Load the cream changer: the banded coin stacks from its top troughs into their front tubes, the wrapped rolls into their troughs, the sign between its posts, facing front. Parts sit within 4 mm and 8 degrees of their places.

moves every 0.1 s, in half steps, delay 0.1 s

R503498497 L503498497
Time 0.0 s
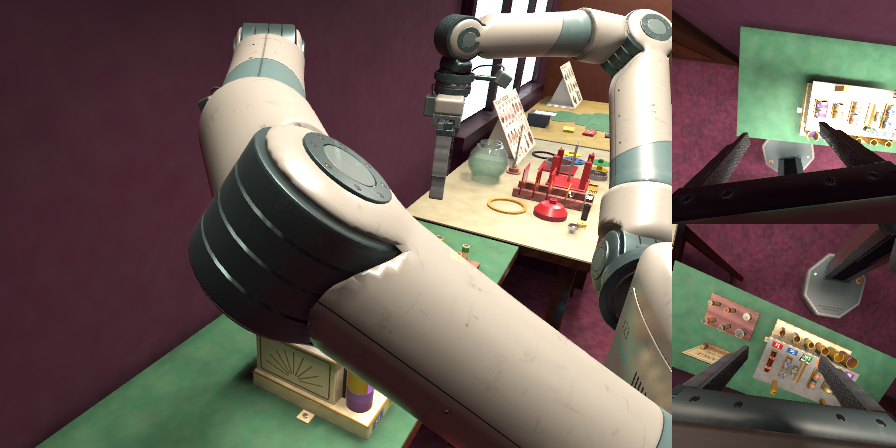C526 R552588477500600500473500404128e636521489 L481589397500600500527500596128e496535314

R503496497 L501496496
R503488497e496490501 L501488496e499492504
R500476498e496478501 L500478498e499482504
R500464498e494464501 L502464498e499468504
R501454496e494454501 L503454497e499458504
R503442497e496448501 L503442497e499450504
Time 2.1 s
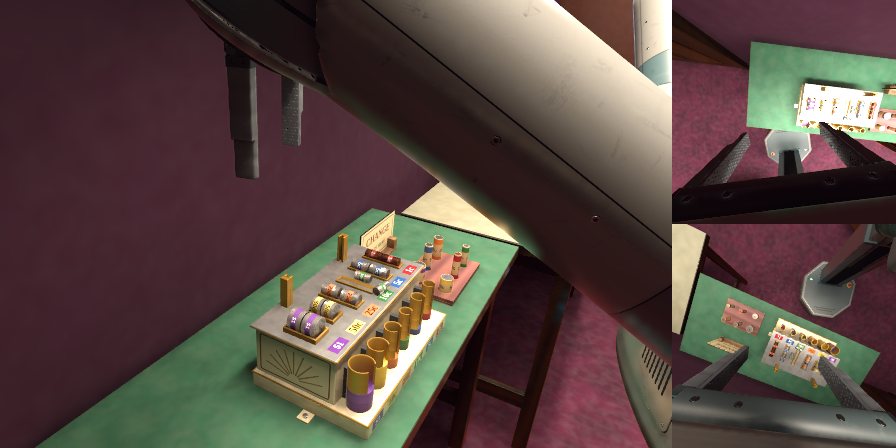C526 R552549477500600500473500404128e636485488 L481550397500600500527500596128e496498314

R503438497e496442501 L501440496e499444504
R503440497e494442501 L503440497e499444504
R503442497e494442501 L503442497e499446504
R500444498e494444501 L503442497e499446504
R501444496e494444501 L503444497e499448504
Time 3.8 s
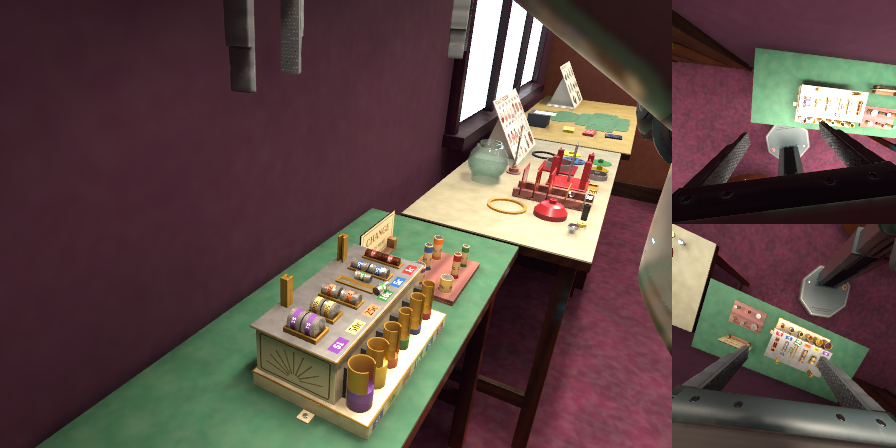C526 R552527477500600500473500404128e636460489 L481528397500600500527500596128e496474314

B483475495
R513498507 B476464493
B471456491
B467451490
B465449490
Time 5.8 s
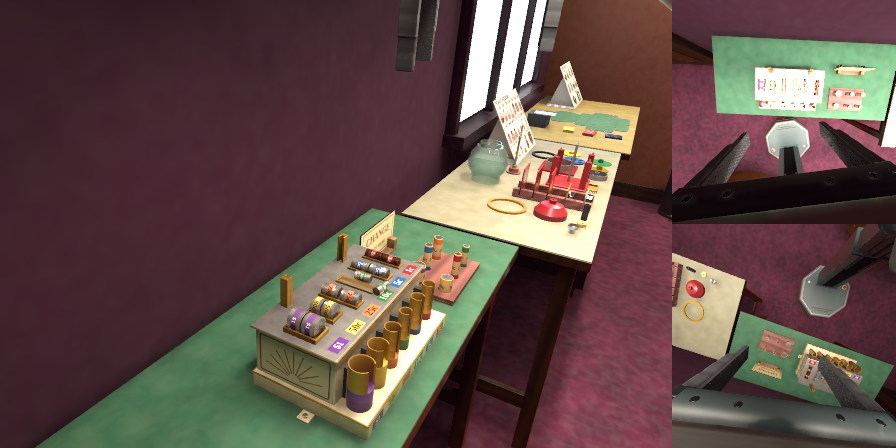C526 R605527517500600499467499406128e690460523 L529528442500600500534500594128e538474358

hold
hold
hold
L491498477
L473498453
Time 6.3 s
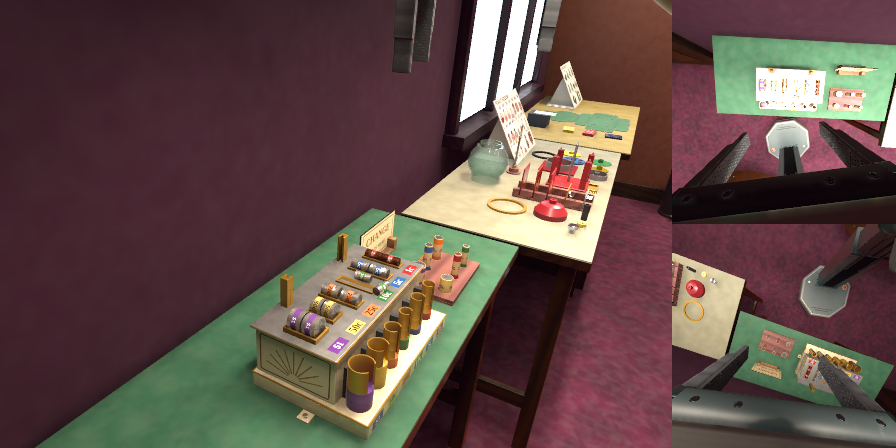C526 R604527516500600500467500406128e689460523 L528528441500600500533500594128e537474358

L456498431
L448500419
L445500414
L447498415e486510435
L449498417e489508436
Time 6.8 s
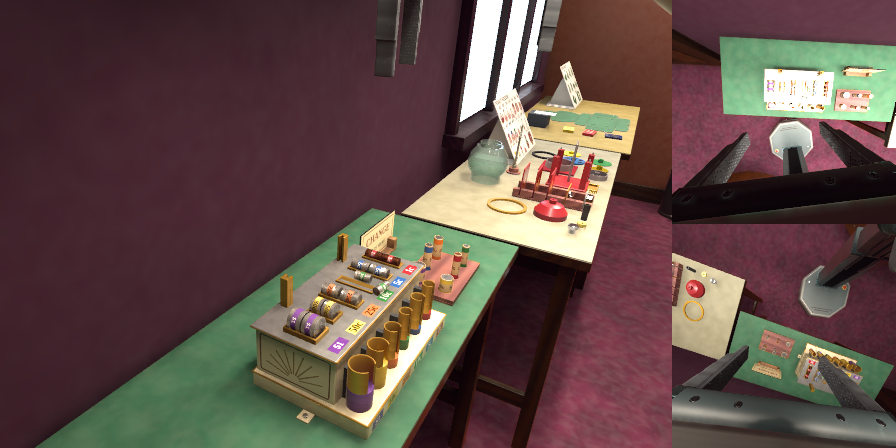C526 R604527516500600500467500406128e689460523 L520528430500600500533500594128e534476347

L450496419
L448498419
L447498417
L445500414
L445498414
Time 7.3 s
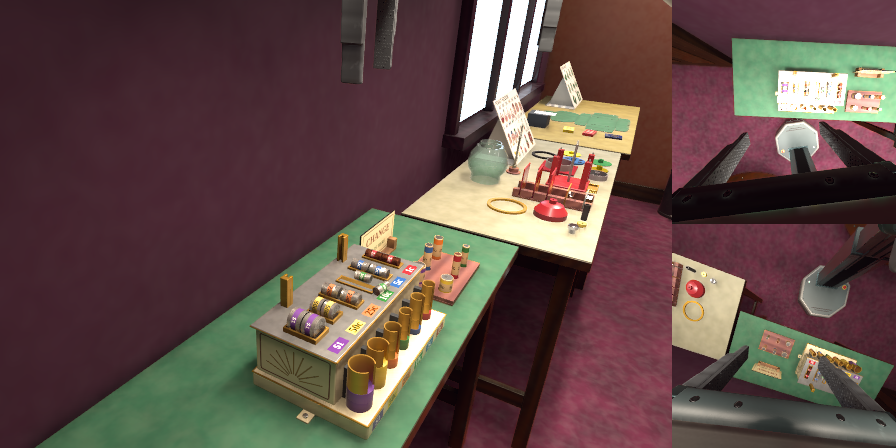C526 R604527517500600500467500406128e689460523 L509528414500600500533500594128e532478333

L447498415e496514446
L449498417e499512449
L449498417e499512451
L449498417e498514452
L447498417e499516457
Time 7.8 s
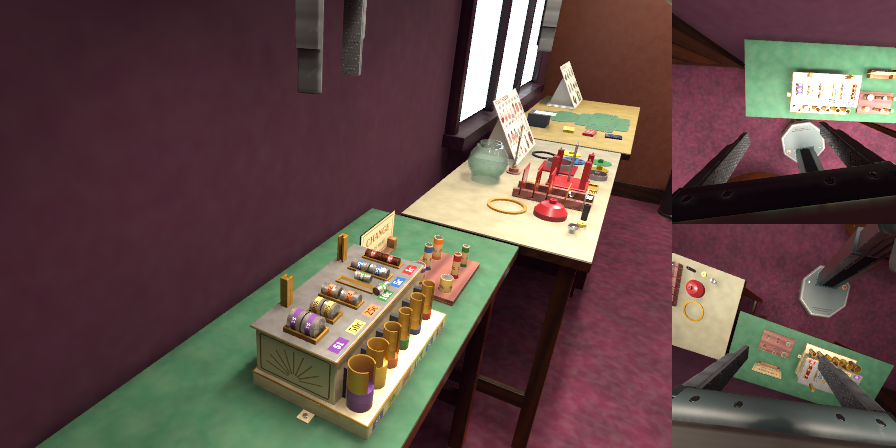C526 R604527517500600500467500406128e689460523 L498528397500600500533500594128e531481321

L447500417e499516459
L447500415e500516461
L447498417
L447498417
L449498417
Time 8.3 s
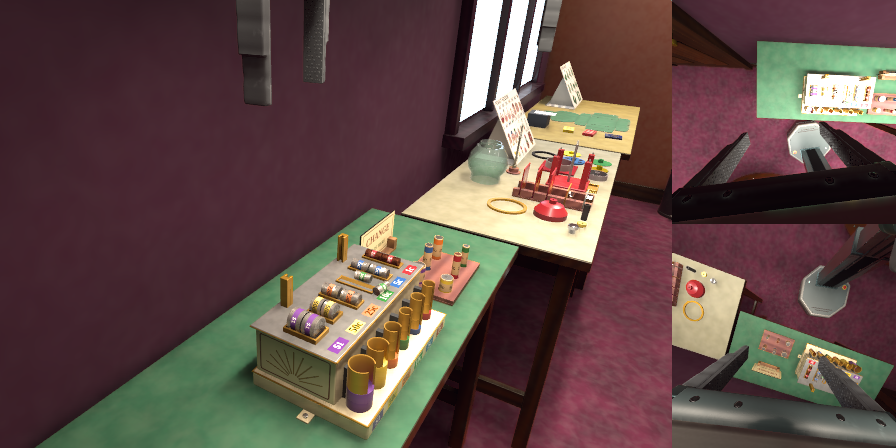C526 R604527516500600500467500406128e689460523 L487528381500600500533500594128e531484312

L449498417
L447500417
L447500417
L448500419
L456498429
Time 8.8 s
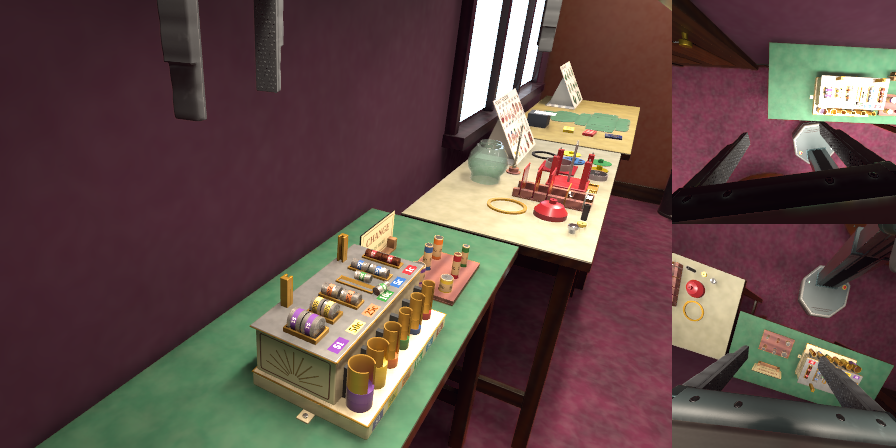C526 R604527516500600500467500406128e689460523 L475528365500600500533500594128e531487306

L464498441
L478498460
L490498479e501496504
hold
hold
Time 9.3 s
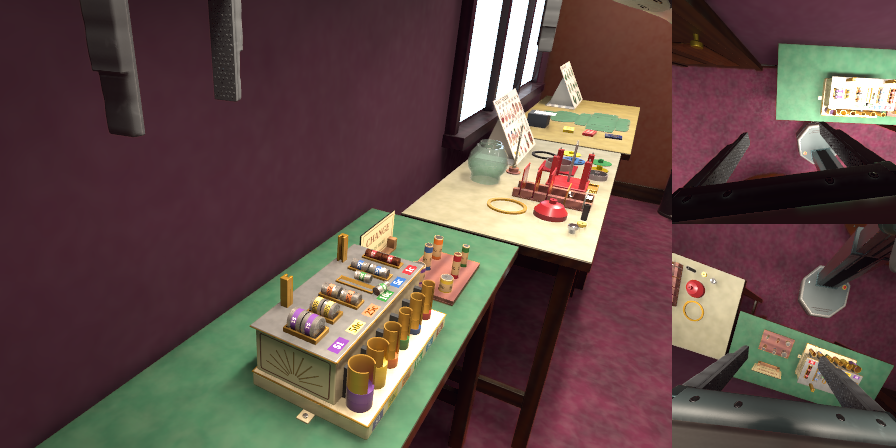C526 R604527516500600500467500406128e689460523 L468528354500600500533500594128e531489304

hold
hold
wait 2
R503498497 L505498497
hold
L505496497
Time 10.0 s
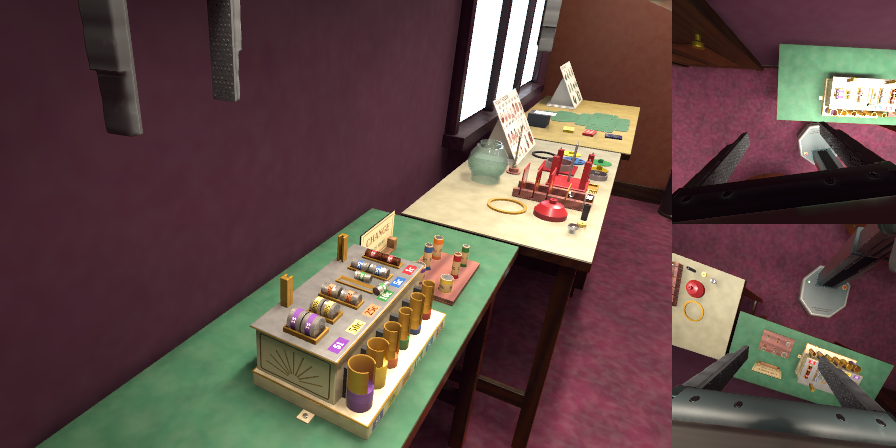C526 R604527516500600500467500406128e689460523 L468528354500600500533500594128e532488304

R503496497
hold
hold
hold
R523524505500498500500
R546550514498494502500
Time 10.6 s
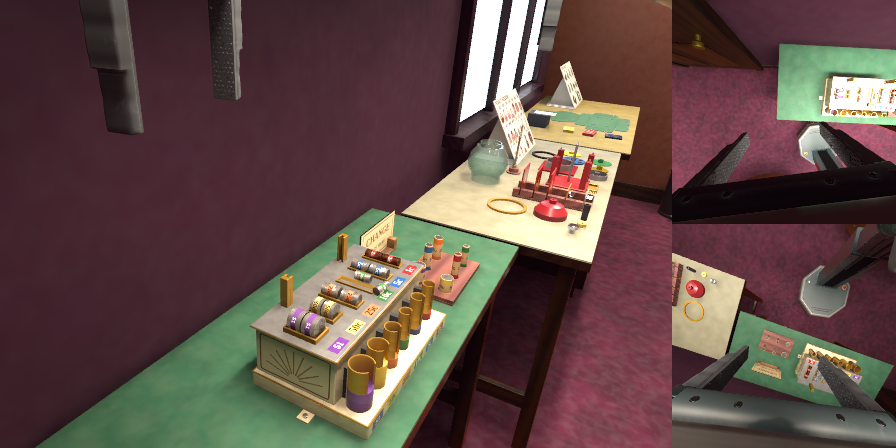C526 R604526516500600500467500406128e689460523 L468528354500600500533500594128e532488303

R569576523498490502500
R580592528495486503500
R584606529495480503500
R578614525493476503500e570640554
R567620519493472503500e560632542
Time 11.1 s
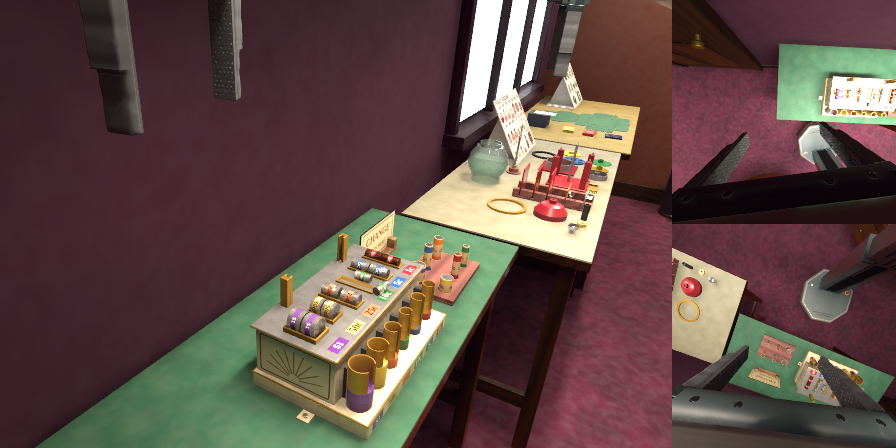C526 R616541521499600497474497404128e702478532 L468528354500600500533500594128e532488303

R557624512494470501500
R541630501494466501500
R523632491496464501500
R497628477496462501500
R471622465496460501500
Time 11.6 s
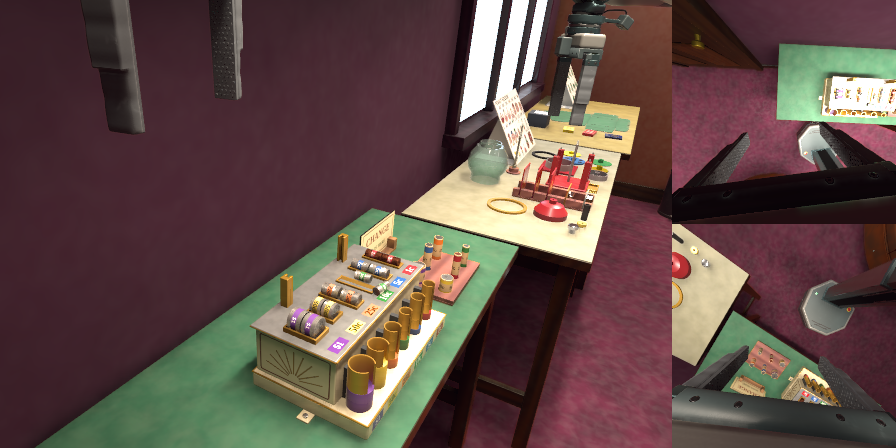C526 R626567523498600492495492400128e713499537 L468528354500600500533500594128e532488303

R450602456496462499500
R437584451498464502500
R431566450500466502500
R433552450500468500500
R433542450500468500500e368688532
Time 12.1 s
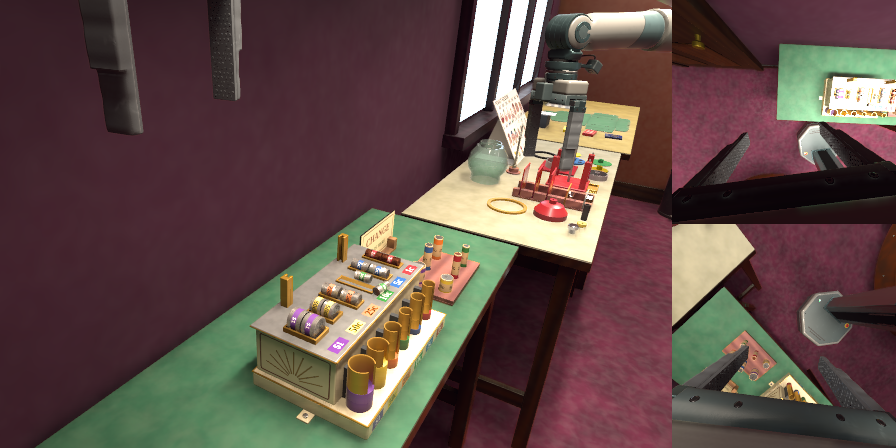C526 R617587516500599489521489403128e698521548 L468528354500600500533500594128e532488303

R428536447502466500500e355660517
R415534440504460499500e335632507
R402534431506456499500e318600497
R395530428509452498500e312566489
R396528426511450498500e319530483
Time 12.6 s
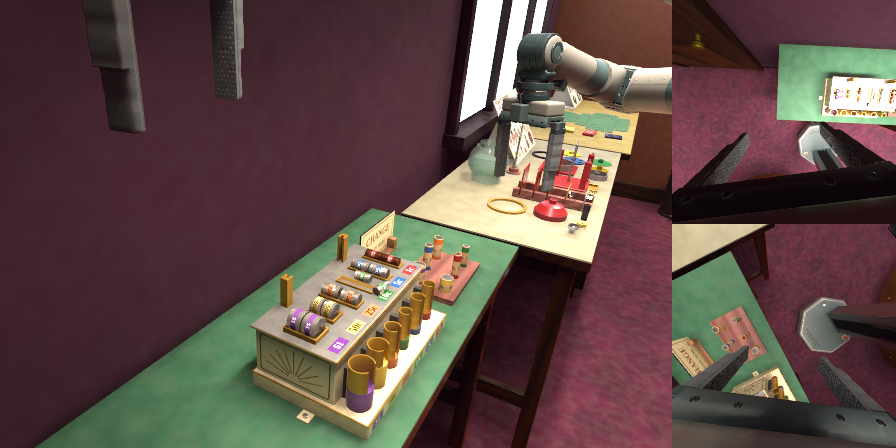C526 R601596505503599490545490411128e669552552 L469528354500600500533500594128e532488303

R397524428513450497500e325502478
R403520429515452497500e332480471
R406518432517452498500e338462464
R410516433519454498500e345450458
R412516436519454498500e352446449
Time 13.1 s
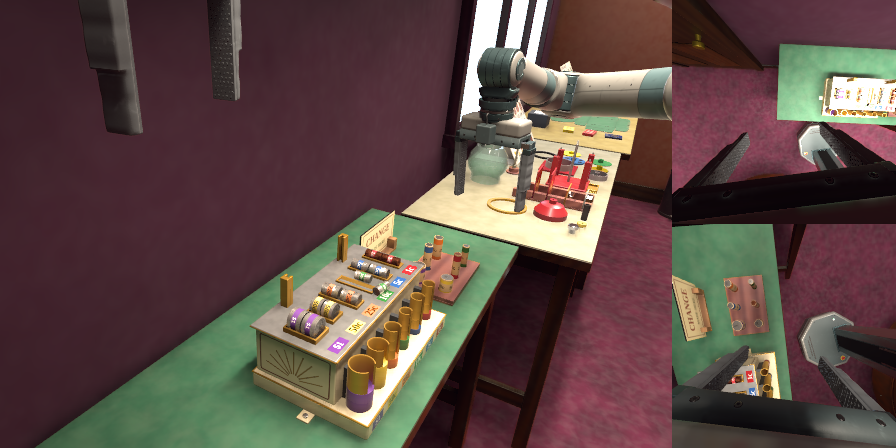C526 R580601490508600501572495431128e634553548 L468528354500600500533500594128e532488303

R414514436521454498460e357440442
R415514438523456499460e361436433
R419512439525456499460e369430426
R421512440527458500461e371424414
R425510440526458502500e379422408 L504498499
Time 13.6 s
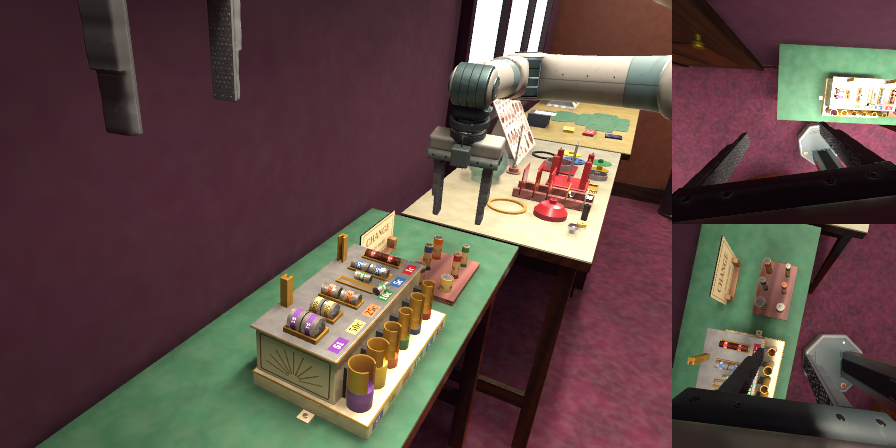C526 R562605478507598518590502457068e604541536 L468528354500600500533500594128e532488303

R427510443528458502500e387422397
R428508445530458503500e398440396 Le496504509
R430510446530460503500e407462393
R432508446530460503500e413458385
R436510447532460505500e421464384
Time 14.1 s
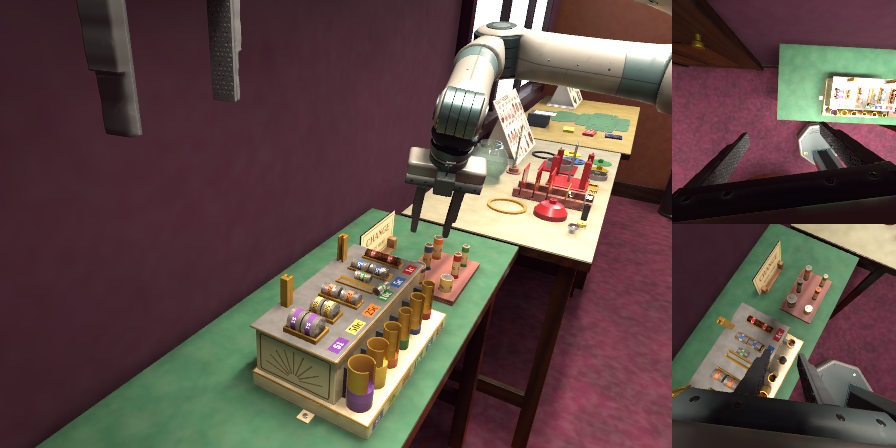C526 R546607466498592539599507487049e582527516 L468528353500600500533500594128e532488303

R436510447532460505500e429472384
R438510447531462507500
R438510447531462507500
R439508450533462509500
R441508450533462509500
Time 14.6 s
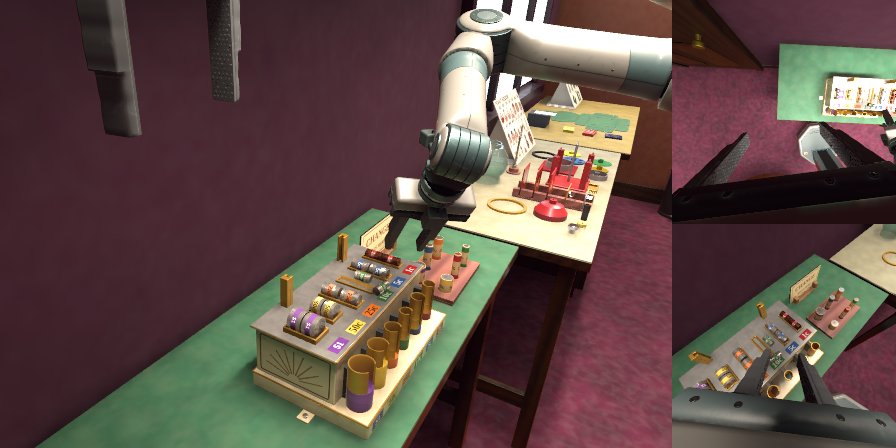C526 R533610455483581556598510516049e567523492 L468528353500600500533500594128e532488303

R443510451532462511500
R446510449532462511500
R446510449532462513500
R448510450532464513500
R448514450531464515500
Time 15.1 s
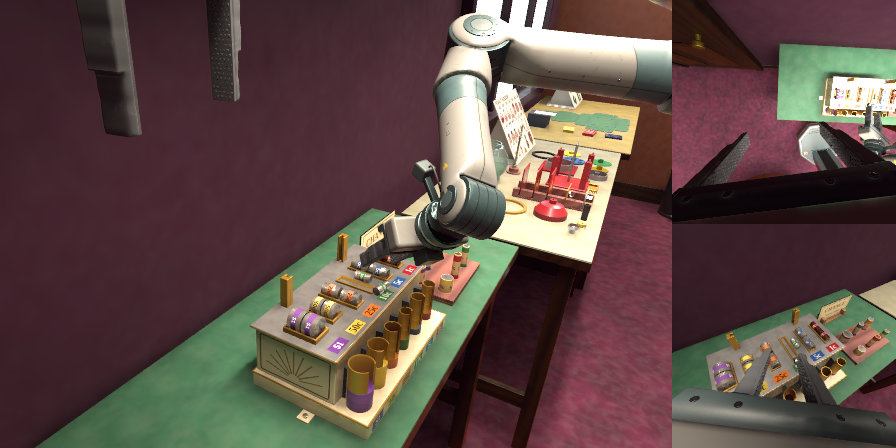C526 R521612445462565566590509543049e560525472 L468528353500600500533500594128e532488303

R448516450531462515500e487532421
R449520452531462517500e490538426
R449520452529462517500
R451522452529462519500e497550440 Le494502509
R453526451527462518500e499566457
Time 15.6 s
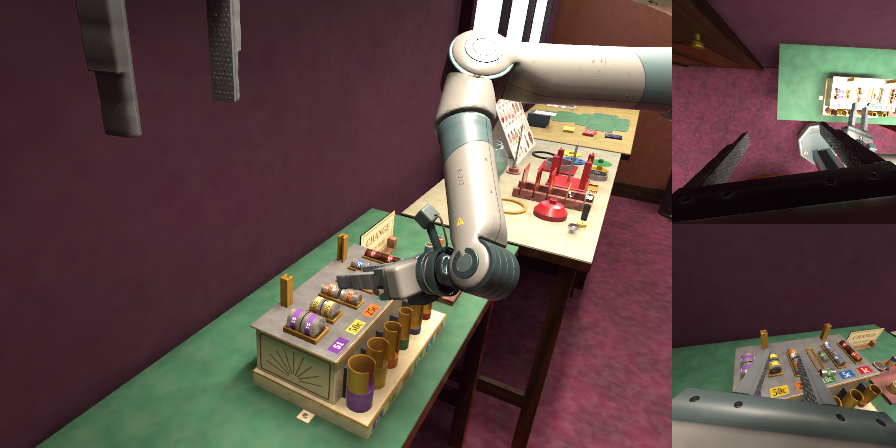C526 R509616435439545565575506566049e557531455 L468528353500600500533500594128e532488303

R455530451526462520500e504580474
R458530456522464519500e506580483
R467532462519470516500e508576492
R479526473513478513500e508564500
R489516485
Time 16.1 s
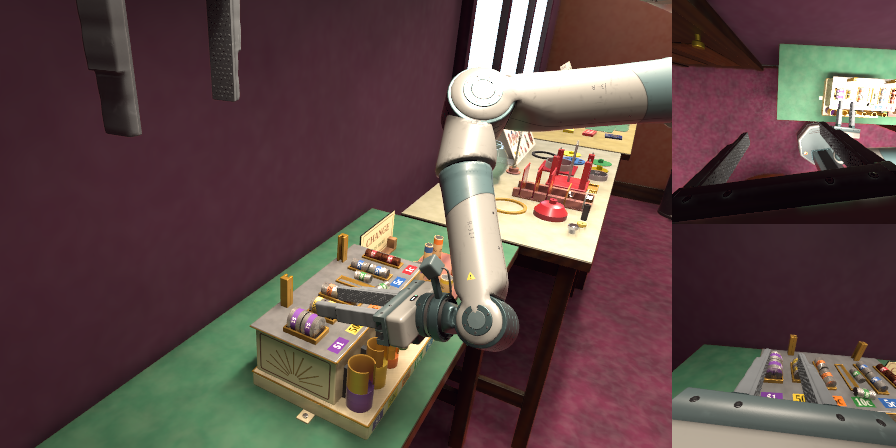C526 R500622425419525554556501583049e558545449 L468528353500600500533500594128e532488303

R497506495
hold
hold
hold
hold
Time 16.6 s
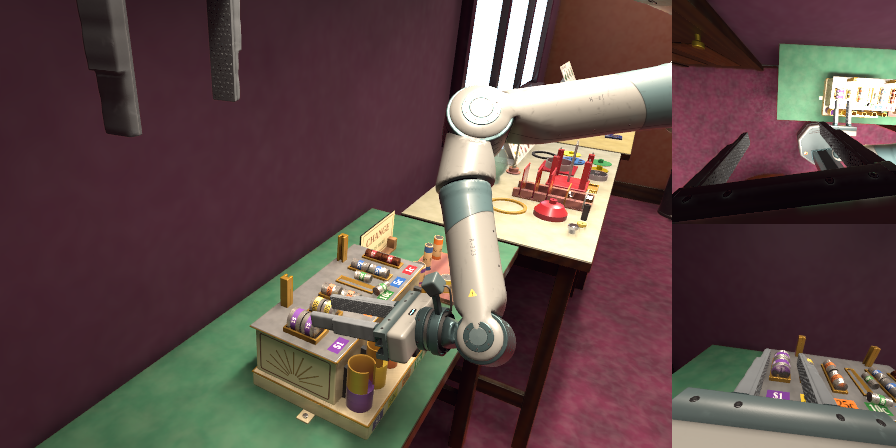C526 R498625423416520550551500586049e558550449 L468528353500600500533500594128e532488303

hold
R503498505
R505498505
hold
R503498503
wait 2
R495516505500500500493e506526511
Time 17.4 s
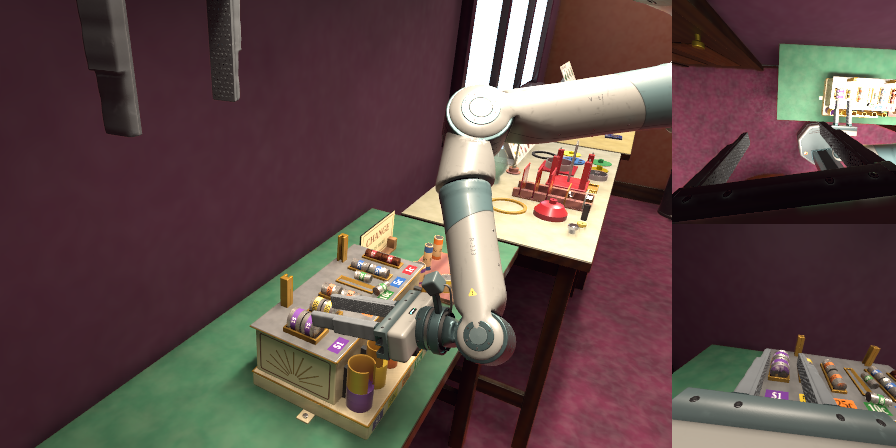C526 R498625424416521550551500586049e558550449 L468528353500600500533500594128e532488303

R490532508e511548523
R487542512e515566524
R488540510e517564524
R492528507e514548519
Re508526512
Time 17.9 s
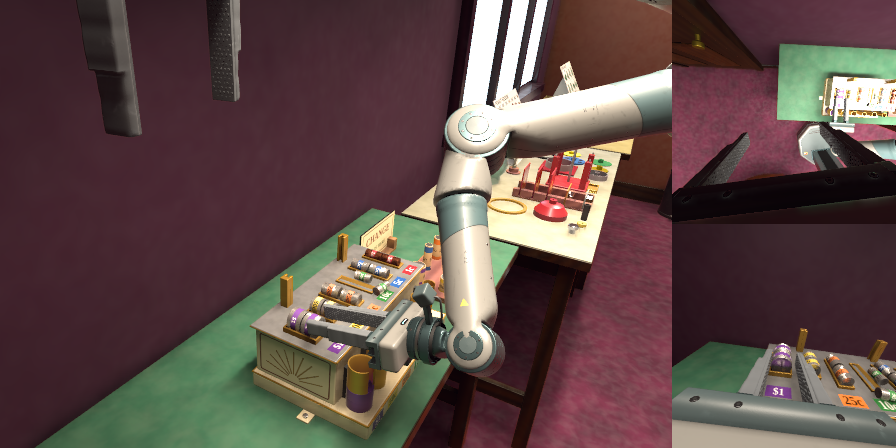C526 R496631425416521550551500586042e560558453 L468528353500600500533500594128e532488303

hold
R502498502500498500486
hold
R503498505500500500500
hold
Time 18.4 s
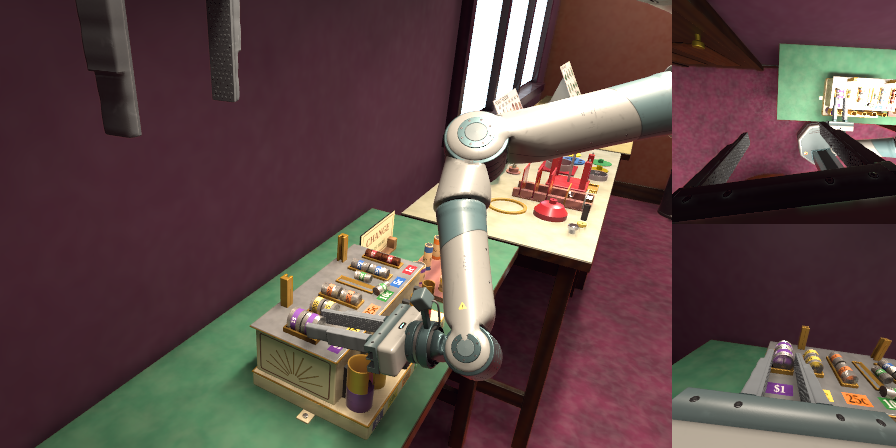C526 R495632425416521549550500586038e561561454 L468528353500600500533500594128e532488303

hold
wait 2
R506466501497500495500e499488524
R508438500494502489500e496468544
R513430497486500479500e493448558
R518444492480500469500
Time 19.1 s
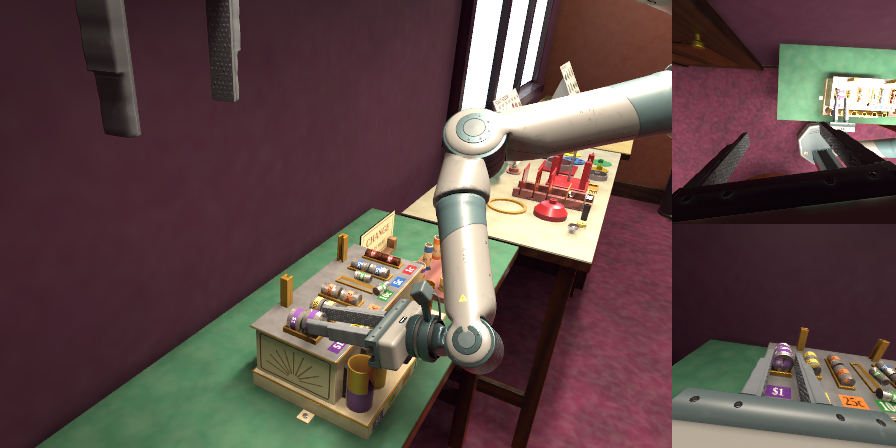C526 R496629425416524549551500586038e561559458 L468528353500600500533500594128e532488303

R521462488476500462500
R523472487474500459500
R523478487475500458500
R523480487475500458500
R523484487473500457500
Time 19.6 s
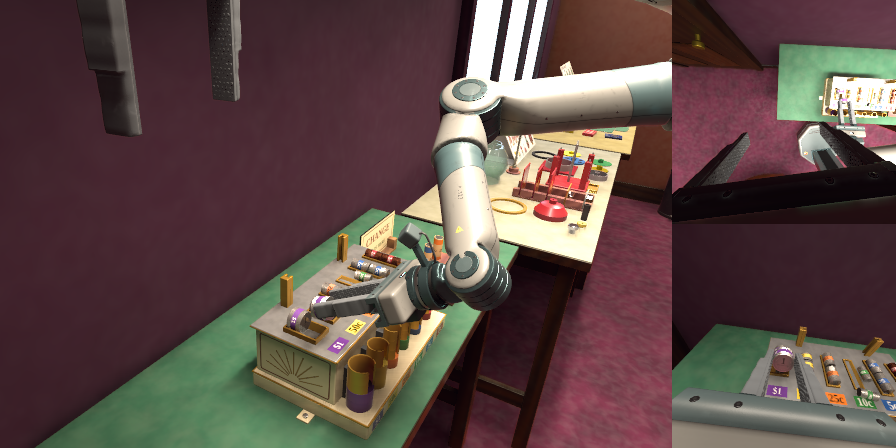C526 R499621423427552544551500586038e561549469 L468528353500600500533500594128e532488303

R525486487473500457500
R526490485473498457500
R526494485475498458500
R525500487475500458500
R525506487473500457500
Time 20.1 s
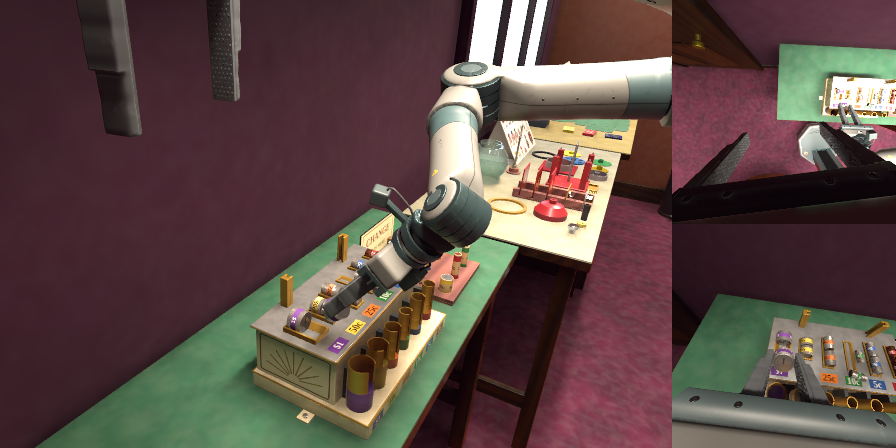C526 R504620420447579531551500586038e562543478 L468528353500600500533500594128e532488303

R528512486473500455500
R528516486473500455500
R528522486473500457500
R528526486473500457500
R528532486473500457500
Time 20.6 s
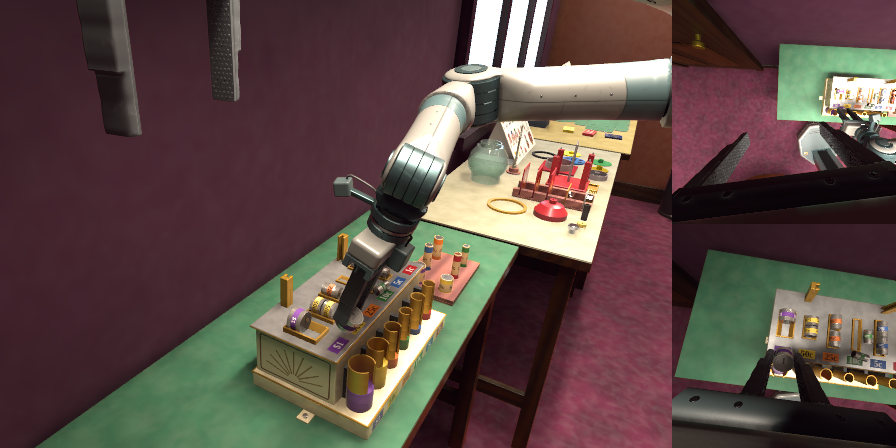C526 R509623417476596515551500586038e564545482 L468528353500600500533500594128e532488303

R525536487473500457500
R523544489475500458500
R520550492474500459500
R513548495479500467500
R509542498483500476500
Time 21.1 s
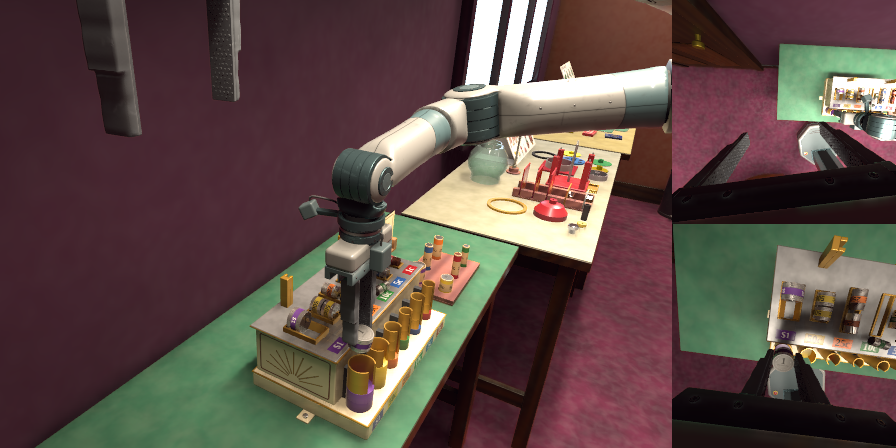C526 R513631415506600497551500586038e565554481 L468528353500600500533500594128e532488303

R507526497491500486500
hold
hold
R503498503
hold
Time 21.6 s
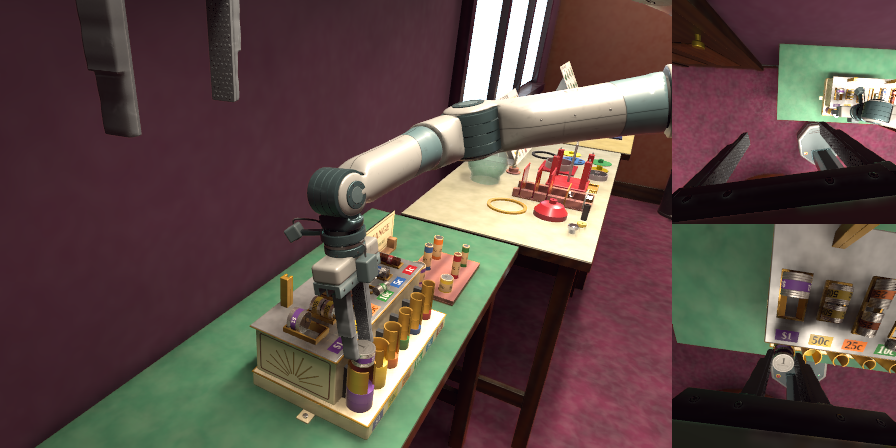C526 R514637414517598489551500586038e565560478 L468528353500600500533500594128e532488303

hold
R502506502e496500489
R504516501500500498511e499504487
R504514501
hold
R502502500
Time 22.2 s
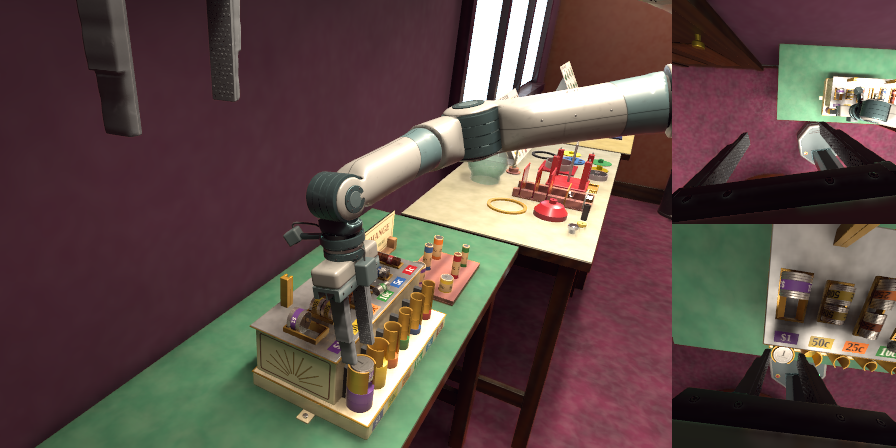C526 R514639414518598490551500586049e565560477 L468528353500600500533500594128e532488303

hold
hold
R504498501
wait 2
R504480501504500511500
R502464502512500521500
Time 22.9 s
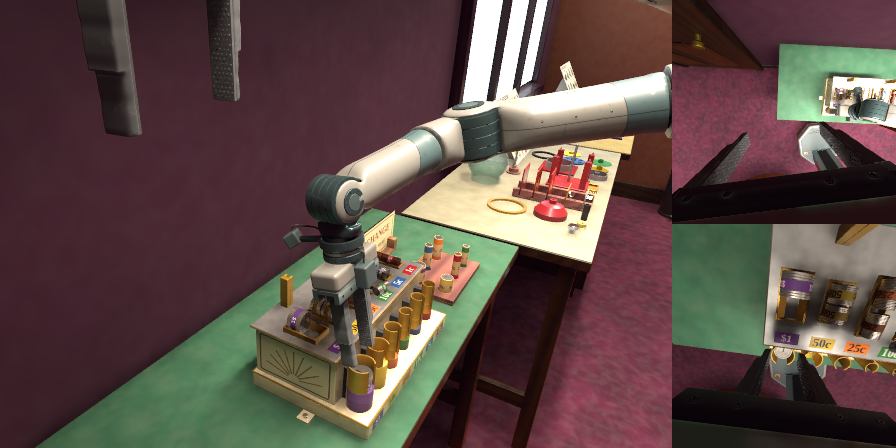C526 R514640414518598490551499586049e565560477 L468528353500600500533500594128e532488303

R495454505517500533500
R490456510522500538500
R485462513524500542500
R481466512525500542500
R479468514525500542500
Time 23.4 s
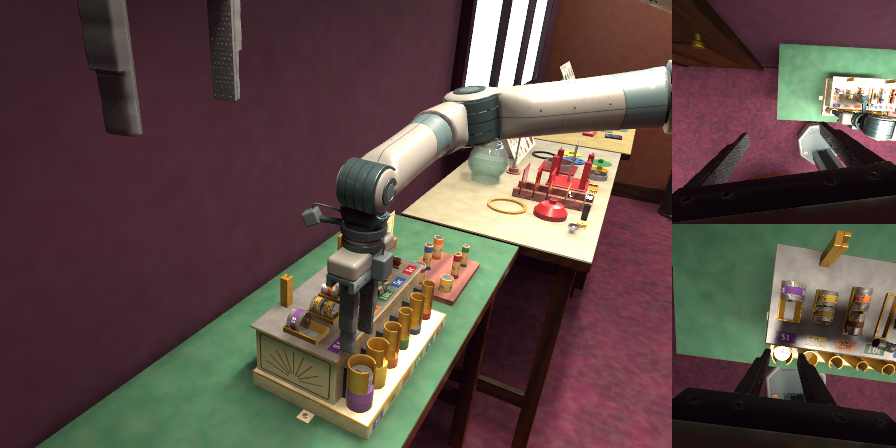C526 R512633415498600501551500586049e565553481 L468528353500600500533500594128e532488303

R478468516525500542500
R478470516525500542500
R478474516525500542500
R478476516525500544500
R476478515525500544500
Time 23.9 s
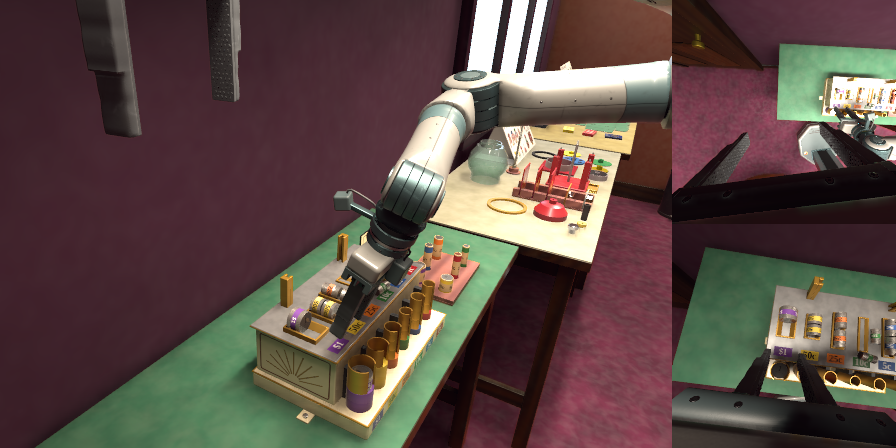C526 R507627418469593519551500586049e564547481 L468528353500600500533500594128e532488303

R476482517525500544500
R473486519525500542500
R473490519525500542500
R473492519527500543500e491510459
R471494520527500545500e491514457
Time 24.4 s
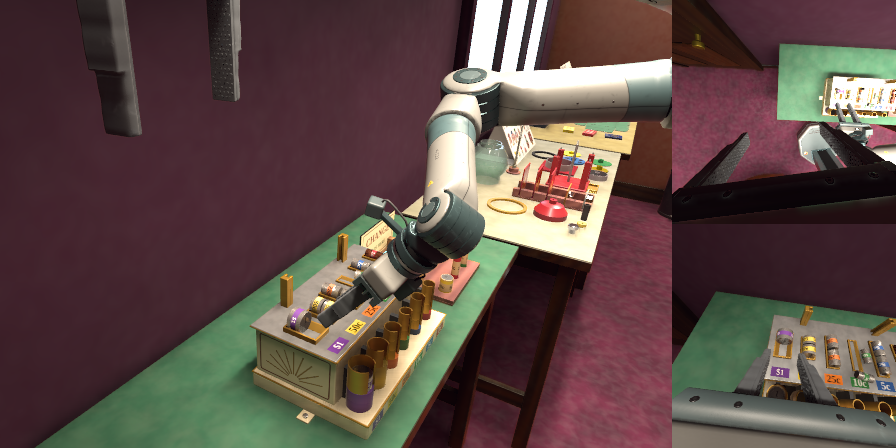C526 R501624421443575534551500586049e562546476 L468528353500600500533500594128e532488303

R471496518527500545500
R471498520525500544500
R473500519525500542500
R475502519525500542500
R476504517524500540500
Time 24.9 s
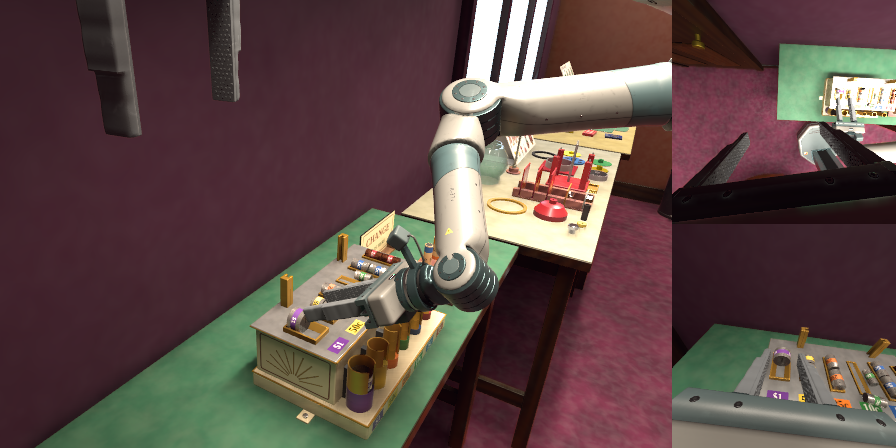C526 R495624425424547545551500586049e561551467 L468528353500600500533500594128e532488303

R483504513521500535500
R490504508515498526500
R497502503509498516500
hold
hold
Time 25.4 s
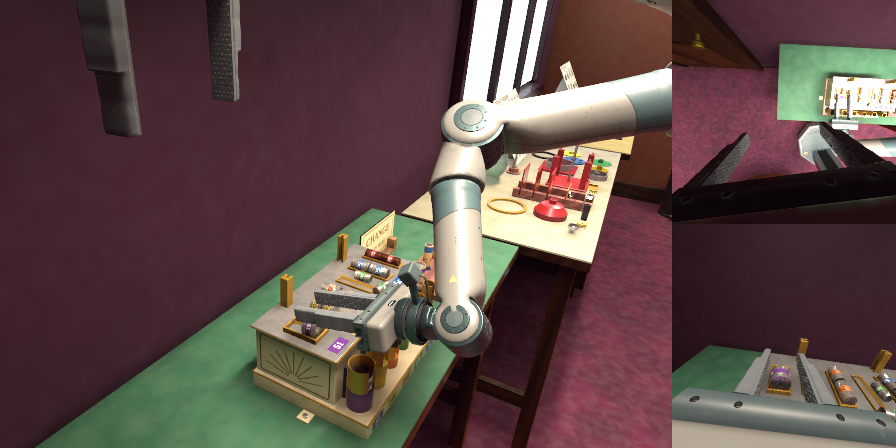C526 R491625427416522549551500586049e561558460 L468528353500600500533500594128e532488303

hold
hold
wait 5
R518498492
R533498483
R542498478
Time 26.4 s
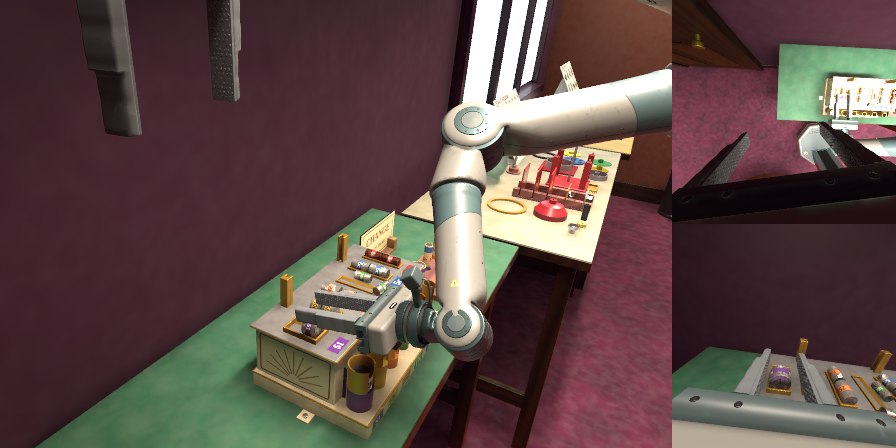C526 R492625427416521549551500586049e561559460 L468528353500600500533500594128e532488303

R537496480
R527496488
hold
hold
hold
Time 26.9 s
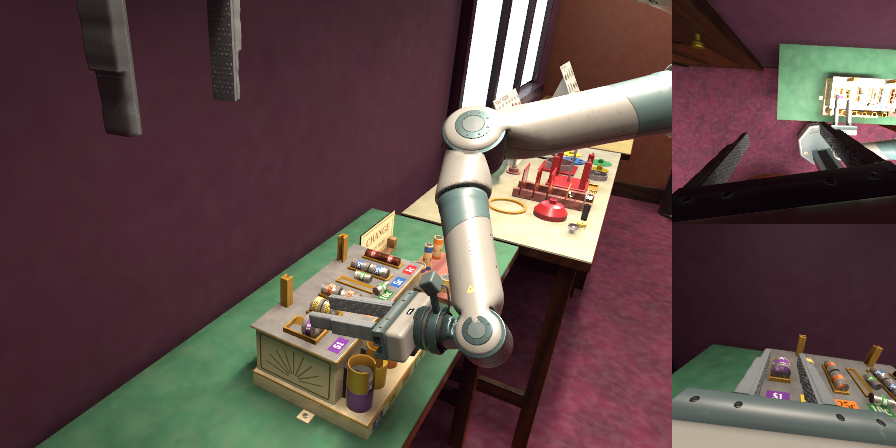C526 R498625424416521549551500586049e561560458 L468528353500600500533500594128e532488303

hold
hold
hold
hold
R502498498
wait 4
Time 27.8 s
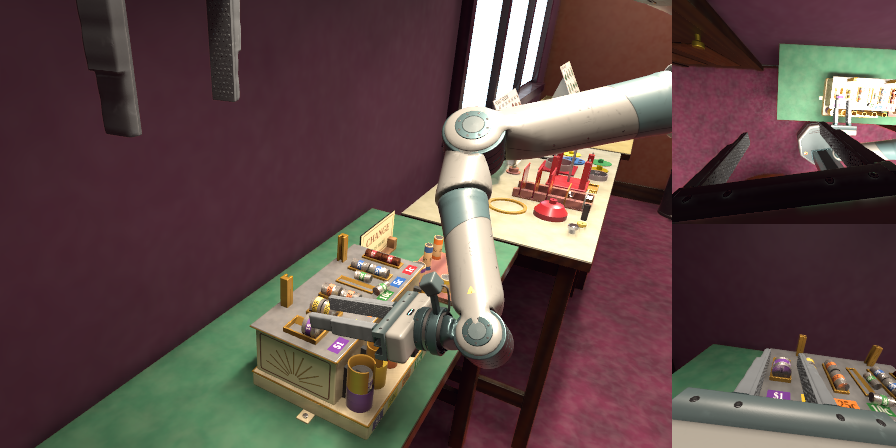C526 R498625423416521549551500586049e561560458 L468528353500600500533500594128e532488303

R497516505500500500493e506522499
R492532508e513544505
R489542512e517552506
R490540510e517550506
R494526507e514538503
R499514504500500500500
